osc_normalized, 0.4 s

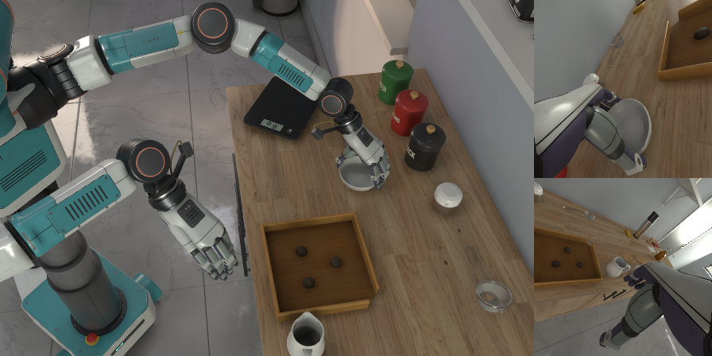R 554 75 204, 0 0 -100, 100 0 0, 93, tips 15 -10 122, 21 103 119, 4 105 123, -13 105 119, -28 101 98. L 642 531 30, 0 0 -100, -100 0 0, 93, tips 15 10 121, 21 -103 119, 4 -101 124, -12 -99 119, -28 -97 101. Camera 928 -247 1027, -37 50 -79, 80 60 0

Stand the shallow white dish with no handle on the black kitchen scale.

[0.000, 0.000, 0.000, 0.000, 0.000, 0.000, -1.00, 0.000, 0.000, 0.000, 0.000, 0.000, 0.000, 0.000, 0.000, 0.000, 0.000, 0.000, 0.000, 0.000, 0.000, 0.000, -0.014, 0.001, 0.167, 0.000, 0.000, 0.000, -0.73, 0.000, -0.006, 0.001, 0.003, 0.008, -0.001, 0.000, 0.008, -0.002, -0.001, 0.011, 0.006, 0.000, 0.000, 0.000]
